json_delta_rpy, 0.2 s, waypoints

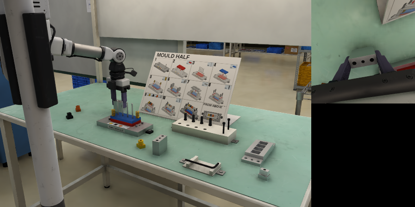R 818 105 45, 0 0 -100, -31 -95 0, 58. Base. Camera -283 -599 452, 86 41 -30, 42 -91 -2

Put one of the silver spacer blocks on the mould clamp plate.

{"arm": {"position": {"x": -14.5, "y": 9.3, "z": 22.0}, "rotation": {"roll": -0.4, "pitch": -0.2, "yaw": -9.5}, "grip": 0.42}, "base": {"forward": 0.2, "left": -0.1, "turn_left": 0.0}}
